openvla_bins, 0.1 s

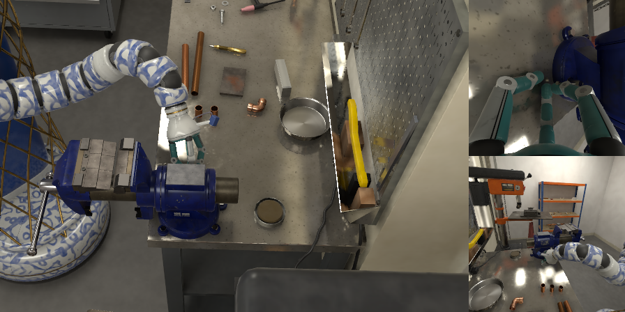R -105 36 1526, 27 94 19, -62 33 -72, 16, tips 0 -14 147, -4 19 142, -13 7 147. Camera 1286, 5 -59 -81

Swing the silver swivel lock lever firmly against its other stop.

128 128 128 128 128 128 63 128 128 128 130 128 128 128 128 128
